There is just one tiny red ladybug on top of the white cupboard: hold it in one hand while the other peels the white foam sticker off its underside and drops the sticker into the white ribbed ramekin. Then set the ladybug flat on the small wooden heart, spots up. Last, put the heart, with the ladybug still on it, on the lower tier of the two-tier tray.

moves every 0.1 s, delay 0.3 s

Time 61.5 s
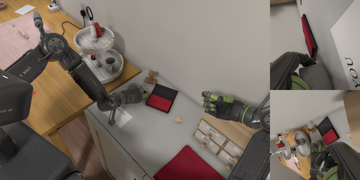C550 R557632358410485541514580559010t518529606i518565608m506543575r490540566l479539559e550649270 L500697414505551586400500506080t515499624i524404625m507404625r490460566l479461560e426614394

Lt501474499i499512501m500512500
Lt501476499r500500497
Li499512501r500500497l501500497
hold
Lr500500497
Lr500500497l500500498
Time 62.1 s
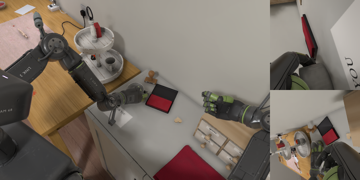C550 R557632358410485541514580559010t518529606i518565608m506543575r490540566l479539559e550649270 L500697414505551586400500506076t516497624i524406626m507405625r490460563l479461557e426614394

hold
L499494499
L499489497499500500500r499499498l500499498e493497504
L501485495495497500500e490498506
L501484493490494500500e490499506
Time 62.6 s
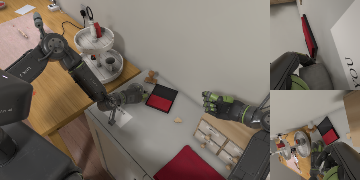C550 R557632358410485541514580559010t518529606i518565608m506543575r490540566l479539559e550649270 L500697414505551586400500506076t516497624i524406626m507405625r491460559l479461554e426614394

L503484491488493500500e490500506
L503486490487493499500t499477499r500499499l500499499e493504505
L504489488486493499500e492507506
L504489487486492499500e496509504
L504489486486492499500r500498499l500499500e498511503
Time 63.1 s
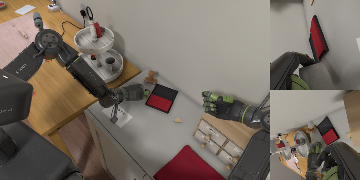C550 R557632358410485541514580559010t518529606i518565608m506543575r490540566l479539559e550649270 L501691411499562579400500499076t516497625i524406626m507405625r490459557l479460552e422613397

L504490485486492498500e500506501
L504491483486493497500
L505492482486493497500
L506493482486492497500
L506493481486492497500
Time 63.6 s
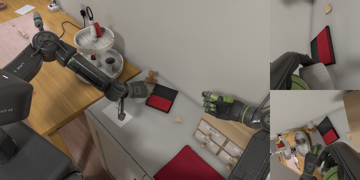C550 R557632358410485541514580559010t518529606i518565608m506543575r490540566l479539559e550649270 L503687403491581558401500484076t515497624i524406626m507405625r490457556l478458551e419617399

L505494480487492496500
L505494480487492496500
L505495480486492495500
L505496480487492495500
L505497479487492495500t502477499m499512499
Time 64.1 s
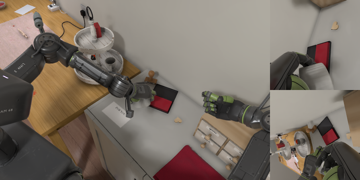C550 R557632358410485541514580559010t518529606i518565608m506543575r490540566l479539559e550649270 L507685392489594534405500470076t515497624i524406626m507405625r490457556l478458551e421618398

L506497479487493494500e503507499
L505499480487493493500e501507500
L505499481487492493500
L505499482487492493500
L505499482488492493500
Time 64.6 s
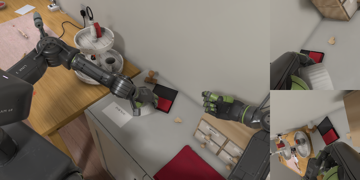C550 R557632358410485541514580559010t518529606i518565608m506543575r490540566l479539559e550649270 L511684380496600508410500456076t515497624i523406626m506405625r490457556l478458551e422622398

L504501483488492492500
L504501483488493492500
L503502485488493492500
L504502486488492491500
L503503489489492491500
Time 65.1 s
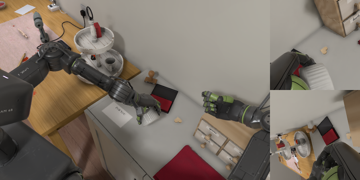C550 R557632358410485541514580559010t518529606i518565608m506543575r490540566l479539559e550649270 L515685369510598485418500443076t516497624i523406626m506405625r490457556l478458551e422629398

L503503490490492490500t500476499i500512501
L503503492491493491500e496518499
L502503494492494493500e496515499
L501502496494496494500e498513498
L501502497497498496500
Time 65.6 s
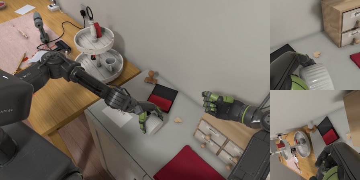C550 R557632358410485541514580559010t518529606i518565608m506543575r490540566l479539559e550649270 L518687362530590468427500432076t515497624i523406626m506405625r490457556l478458551e419640399

hold
L499499499
L498498499500500500500
hold
L499498500
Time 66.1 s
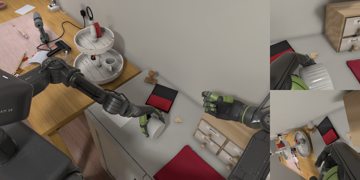C550 R557632358410485541514580559010t518529606i518565608m506543575r490540566l479539559e550649270 L520689359540584462431500428076t514497624i524406626m506405625r490457556l478458551e418646398

hold
L499499500
L498500500
L498501500
L498502500
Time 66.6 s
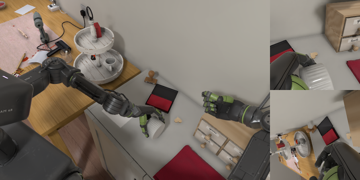C550 R557632358410485541514580559010t518529606i518565608m506543575r490540566l479539559e550649270 L520689359539584462431500427076t514497624i524406626m506405625r490457556l478458551e418646398

L499502500
L499502499t503476499
L498502499
L498502500
L498502500
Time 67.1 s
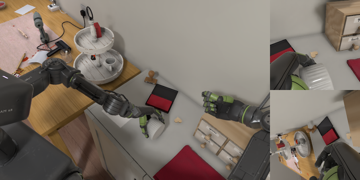C550 R557632358410485541514580559010t518529606i518565608m506543575r490540566l479539559e550649270 L520691360539584462431500427076t514497624i524406626m506405625r490457556l478458551e417647398

L499502500
L499502500
L499501499
L498501500
L498502500
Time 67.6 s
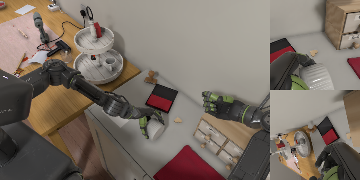C550 R557632358410485541514580559010t518529606i518565608m506543575r490540566l479539559e550649270 L520693359539584462431500428076t515497625i524406626m506405625r490457556l478458551e417648398

L498502500
L499498500
Lt500476499m500511500
hold
hold
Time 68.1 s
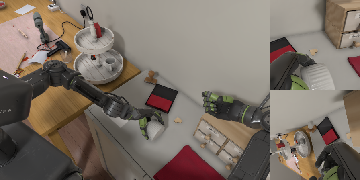C550 R557632358410485541514580559010t518529606i518565608m506543575r490540566l479539559e550649270 L520694359540584462431500428076t516497625i524406626m506406625r490457556l478458551e417649397

hold
hold
L497497500498500498500
L495496502495500495500
L494496504493500492500
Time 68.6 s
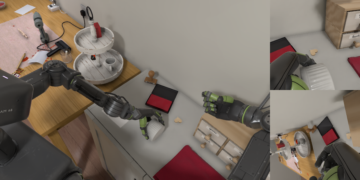C550 R557632358410485541514580559010t518529606i518565608m506543575r490540566l479539559e550649270 L520694359539584462431500428076t515497625i524406626m506405625r490457556l478458551e417649397

L494496504492500491500
L494497504491499491500
L494497504491500491500
L494498504492500491500
L495498503493500492500
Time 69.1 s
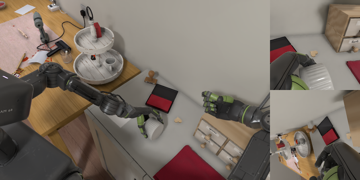C550 R557632358410485541514580559010t518529606i518565608m506543575r490540566l479539559e550649270 L519693360547576455431500428076t515497624i524406626m506405625r490457556l478458551e411654399

L496498503494500494500e489509499
L496498503495500494500e490507499
L495498503494500494500e489509498
L495499503494500494500e489511497
L495499503495500494500t503477499i499512501e490511497
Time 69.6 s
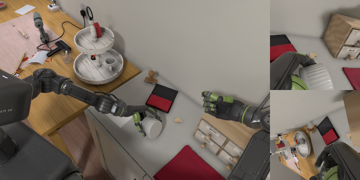C550 R557632358410485541514580559010t518529606i518565608m506543575r490540566l479539559e550649270 L517692362557561445431500427076t514497624i524406626m506405625r490457556l478458551e402662399

L496499503495500494500e491511496
L496499503494499494500e491511495
L495500503494499494500
L495500502495500494500
L496500502495500494500
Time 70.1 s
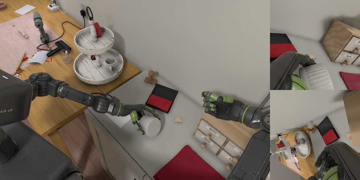C550 R557632358410485541514580559010t518529606i518565608m506543575r490540566l479539559e550650270 L516692364563549440431500428076t515497624i523406626m506405625r490457556l478458551e395667397

L496499503495500495500
L496500503495500495500
L496500502495500495500
L496500502495500495500
L497499502496500495500
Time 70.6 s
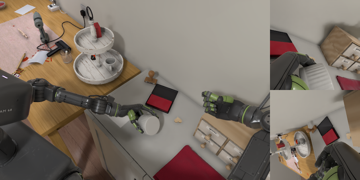C550 R557632358410485541514580559010t518529606i518565608m506543575r490540566l479539559e550649270 L514692365568536436431500427076t515497624i523406626m506405625r490457556l478458551e390673394

L497499501497500496500
L498500500
hold
L499498500
hold
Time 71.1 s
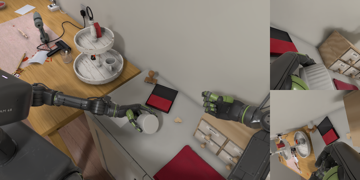C550 R557632358410485541514580559010t518529606i518565608m506543575r490540566l479539559e550649270 L513692366570525433431500427076t515497624i523406626m506405625r490457556l478458551e388678391

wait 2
L499496499502500502500
L501493498504500504500
L503489497507500507500
L503487497510500510500
L503486500512500512500
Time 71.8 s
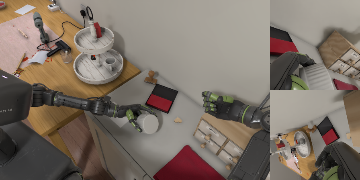C550 R557632358410485541514580559010t518529606i518565608m506543575r490540566l479539559e550649270 L513692366570526433431500427076t515497624i523406626m506405625r490457556l478458551e388677391

L503486502512501512500e520457520
L503486504512501513500
L502488507513500513500
L502490508513502512500
L501491509512505512500
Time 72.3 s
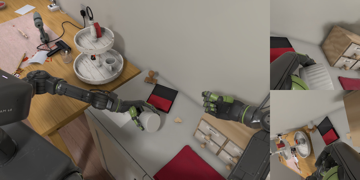C550 R557632358410485541514580559010t518529606i518565608m506543575r490540566l479539559e550649270 L515687366563549440431500427076t515497624i523406626m506405625r490457556l478458551e395662400

L501491510512507511500
L500491511512507511500
L499493512512507511500e516461498
Re500499500 L499494512513508510500e514464496
L498494512513508509500e512469495
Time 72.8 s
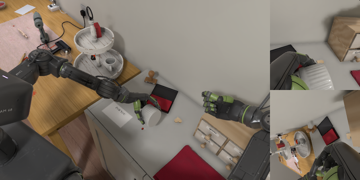C550 R557632358410485541514580559010t518529606i518565608m506543575r490540566l479539559e550649270 L516682371545575451427500432076t515497624i523406626m506405625r490457556l478458551e405639405

L497495512513507509500
L497495513513507509500
L497497514514507509500
L496498513514508508500
L495499513514508507500
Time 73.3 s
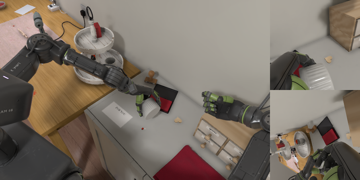C550 R557632358410485541514580559010t518529606i518565608m506543575r490540566l479539559e550649269 L515680379524591466418500443076t515497625i523406626m506405625r490457556l478458551e412621403

L495499513514507507500
L494500513515507507500
L494501513515507506500
L494501512514507505500
L494501510512506505500e506492495
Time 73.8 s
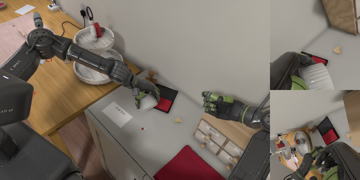C550 R557632358410485541514580559010t518529606i518565608m506543575r490540566l479539559e550649269 L513680387505599489411500455076t516497625i523406626m506405625r490457556l478458551e416614400

L495501507508504503500e505494496
L497499504504502501500
hold
hold
L499499499500500500500t500476499
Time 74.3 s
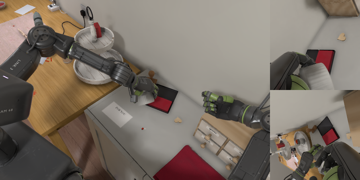C550 R557632358410485541514580559010t518529606i518565608m506543575r490540566l479539559e550649269 L510682394495599512406500465076t516497625i523406626m506405625r490457556l478458551e418610398

L498499500501500500500
L497500502503502501500
L496500504507503502500
L494502507511505503500
L493504510513507504500
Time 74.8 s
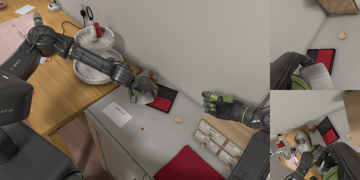C550 R557632358410485541514580559010t518529606i518565608m506543575r490540566l479539559e550649269 L510682395495599515406500466076t516497625i523406626m506405625r490457556l478458551e419610397

L492504511514507504500e504503499
L492504511515507503500e501508502
L492506510515507503500e501509502
L492507510515507503500e501510502
L492507509515507502500e498513504
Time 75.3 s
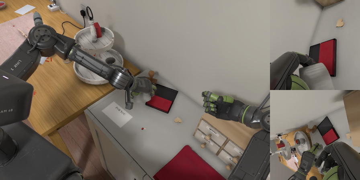C550 R557632358410485541514580559010t518529606i518565608m506543575r490540566l479539559e550649269 L507684400491593537403500477076t516497625i523406626m506405625r490457556l478458551e420609397

L492506510515507501500e495517506
L492508509515508501500e495520506
L492508508516507501500t499476499e496522505
L492508508516507501500e494521505
L493508508515507500500e493523505
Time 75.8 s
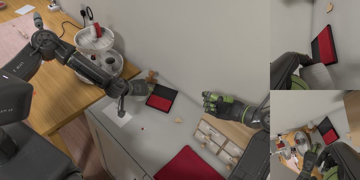C550 R557632358410485541514580559010t518529606i518565608m506543575r490540566l479539559e550649269 L504688407494578562401500490076t516497625i524406626m506405625r490457556l478458551e418615399

L494508507515507499500e493523505
L494508506514506499500
L495509504509504500500
L497505504504502499500
L498503502
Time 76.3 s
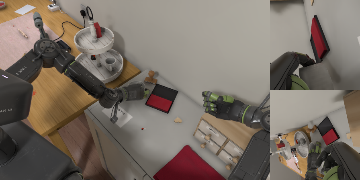C550 R557632358410485541514580559010t518529606i518565608m506543575r490540566l479539559e550649269 L501693412502557582400500503076t515497625i524406626m506405625r490457556l478458551e414627402

hold
L499498500500500500500
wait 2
L499500499
L499501499
L498502500
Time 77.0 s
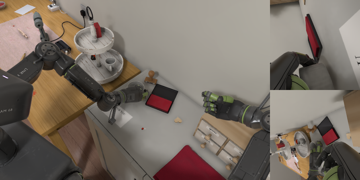C550 R557632358410485541514580559010t518529606i518565608m506543575r490540566l479539559e550649269 L500695414505552586400500506076t515497625i524406626m506405625r490457556l478458551e413631402

L498502500
L498503500
L499503499
L499503499
L499502499t501477499
